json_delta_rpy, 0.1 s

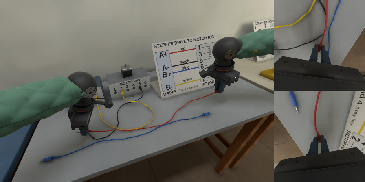R 722 -152 79, 6 -25 -97, 98 22 0, 11. L 648 472 55, 2 26 -97, -100 10 0, 11. Camera 314 296 444, 81 -10 -58, -18 -98 -7

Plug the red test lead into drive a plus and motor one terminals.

{"right": {"position": {"x": 3.3, "y": 27.0, "z": 2.3}, "rotation": {"roll": 0.0, "pitch": 0.1, "yaw": 3.5}, "grip": 0.00}, "left": {"position": {"x": 6.6, "y": 3.7, "z": 3.8}, "rotation": {"roll": 0.0, "pitch": 0.0, "yaw": -3.8}, "grip": 0.00}}
